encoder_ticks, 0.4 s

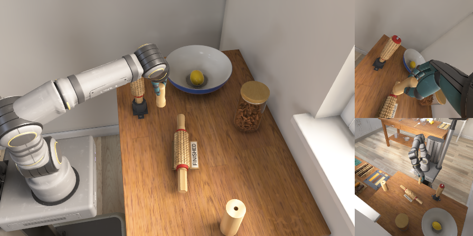R joints -95 -21 -74 96 7 64 -50, 424 125 286, 0 0 -100, 42 91 0, 21, tips 13 21 104, 21 54 105, 6 56 105. Torso joints 574. Base. Camera 352 -532 924, 12 64 -76, 98 -18 1
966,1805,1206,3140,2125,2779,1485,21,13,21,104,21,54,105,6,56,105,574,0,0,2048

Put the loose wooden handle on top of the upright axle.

695,1866,1078,3006,2182,2865,1477,6,15,42,97,19,43,101,5,47,101,574,0,0,2048
